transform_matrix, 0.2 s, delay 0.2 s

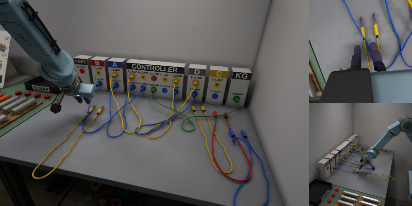R 612 131 895, 51 4 -86, 7 -100 0, 21. Base. Camera 38 -300 1238, 86 21 -47, 25 -97 1
matrix: 0.859 0.070 0.508 0.612 0.058 -0.998 0.039 0.131 0.509 -0.004 -0.861 0.895; gripper: 0.021
base: 0.000 0.000 0.000

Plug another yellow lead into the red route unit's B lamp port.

matrix: 0.862 0.042 0.506 0.639 0.035 -0.999 0.023 0.130 0.506 -0.002 -0.863 0.888
